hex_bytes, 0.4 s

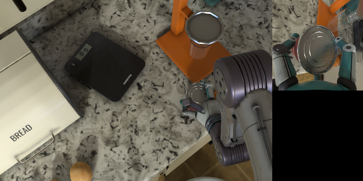R 139 847 295, -17 59 79, 91 -21 36, 74, tips 0 -53 123, 32 18 122, -36 21 123. Camera 918, -5 94 34, 100 5 0

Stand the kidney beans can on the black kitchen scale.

93481A7608397BC7F48328008008008017F48027E87E4803
